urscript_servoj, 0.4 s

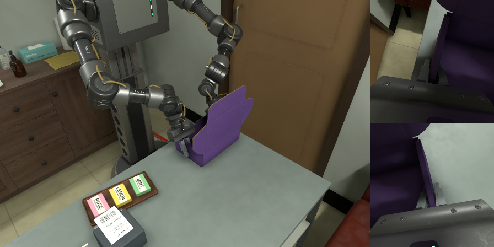R joints 58 18 -92 83 -55 -54 139, 562 -127 811, 48 -6 -88, -2 -100 6, 14. L joints 59 16 -95 81 -57 -54 144, 558 116 809, 48 8 -88, 4 -100 -7, 15. Torso joints 847. Base. Camera 1193 -676 1609, -60 52 -61, 68 73 -5
servoj([1.0061, 0.3140, -1.6142, 1.4425, -0.9537, -0.9492, 2.4238]) # right
rq_move(222) # right
servoj([1.0228, 0.2706, -1.6503, 1.4192, -0.9928, -0.9500, 2.5145]) # left
rq_move(221) # left
set_torso([0.847])
set_base([0.000, 0.000, 0.0000])

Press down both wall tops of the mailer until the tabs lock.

servoj([0.9923, 0.2824, -1.6191, 1.3842, -0.9637, -0.9624, 2.4260]) # right
rq_move(198) # right
servoj([1.0127, 0.2445, -1.6499, 1.3634, -1.0019, -0.9508, 2.5107]) # left
rq_move(207) # left
set_torso([0.846])
